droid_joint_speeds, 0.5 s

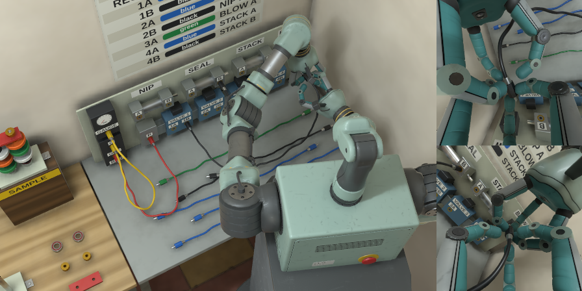R joints 5 1 -9 115 44 -42 51, 568 -65 276, 88 47 -4, 44 -81 40, 29, tips 0 -23 132, 20 11 132, -19 11 132. L joints 64 -4 -44 66 96 -129 44, 588 -63 269, 6 -25 -97, -61 76 -23, 13, tips 0 18 131, 11 -6 131, -10 -5 130. Torso joints 510. Base. Camera -505 324 1761, 51 -5 -86, -11 -99 -1

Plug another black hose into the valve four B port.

[0.00, 0.00, 0.00, 0.00, 0.00, 0.00, 0.00, 0.89, 0.000, 0.015, 0.000, -0.012, -0.007, 0.000, 0.013, -0.007, 0.000, 0.00, 0.00, 0.00, 0.00, 0.00, 0.00, 0.00, 1.00, 0.000, 0.000, 0.000, 0.000, 0.000, 0.000, 0.000, 0.000, 0.000, 0.000, 0.000, 0.000, 0.000]
